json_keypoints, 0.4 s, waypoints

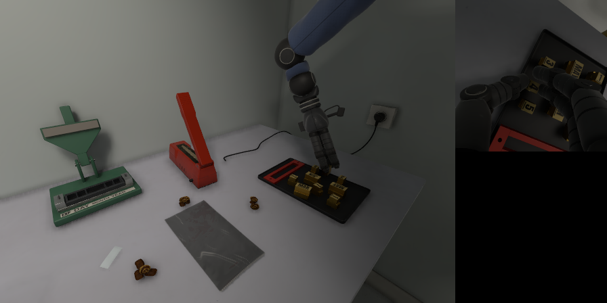R 668 -473 54, -49 -13 -86, -57 80 21, 8, tips 0 -14 176, 15 11 176, -15 20 179. Base. Camera 329 82 370, 79 -43 -44, -48 -87 0
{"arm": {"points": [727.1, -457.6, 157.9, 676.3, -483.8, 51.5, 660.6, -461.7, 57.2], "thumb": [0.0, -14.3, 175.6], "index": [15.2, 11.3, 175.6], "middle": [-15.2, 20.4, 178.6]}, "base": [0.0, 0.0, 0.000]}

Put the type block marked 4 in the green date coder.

{"arm": {"points": [705.3, -395.4, 213.7, 674.5, -419.6, 99.8, 664.4, -402.4, 100.6], "thumb": [0.0, -4.4, 171.2], "index": [15.2, 7.4, 174.6], "middle": [-15.2, 6.7, 174.1]}, "base": [0.0, 0.1, 0.000]}
